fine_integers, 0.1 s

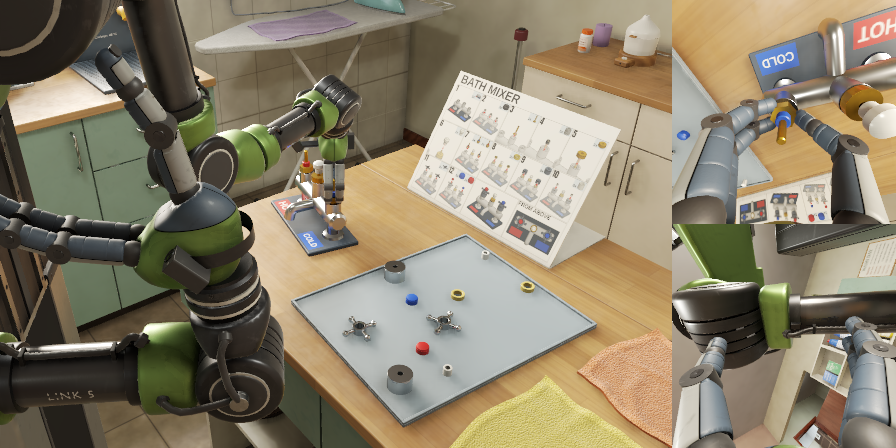R 76 -218 1464, -72 3 69, -69 2 -72, 126, tips 0 -75 146, 12 74 147, -12 74 147. L 352 566 971, -1 -4 -100, 6 100 -4, 18, tips 0 19 144, 12 -16 146, -12 -15 145. Base. Camera 219 -660 1666, 10 84 -53, 99 -11 0
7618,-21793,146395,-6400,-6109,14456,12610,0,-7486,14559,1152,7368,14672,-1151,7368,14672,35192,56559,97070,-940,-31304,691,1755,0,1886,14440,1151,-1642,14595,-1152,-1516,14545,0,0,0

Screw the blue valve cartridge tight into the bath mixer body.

7609,-21865,146380,-6381,-6112,14451,12610,0,-7483,14560,1151,7361,14675,-1152,7361,14675,35143,56596,97172,-7828,-30331,403,271,0,-311,13444,1151,190,13814,-1151,-34,13949,-5,-15,0
